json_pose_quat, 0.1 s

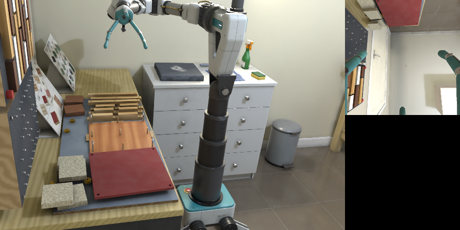R 464 24 474, 5 92 -38, -85 24 47, 175, tips 0 -96 200, 83 48 200, -83 48 200. Base. Camera 632 1401 784, -25 -87 -43, -97 24 7
{"arm": {"position": [0.464, 0.024, 0.474], "rotation": [0.287, -0.394, 0.732, 0.475], "gripper": 0.175, "thumb": [0.000, -0.096, 0.200], "index": [0.083, 0.048, 0.200], "middle": [-0.083, 0.048, 0.200]}, "base": [0.000, 0.000, 0.000]}

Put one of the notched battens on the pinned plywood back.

{"arm": {"position": [0.442, 0.012, 0.425], "rotation": [0.145, -0.378, 0.815, 0.414]}}
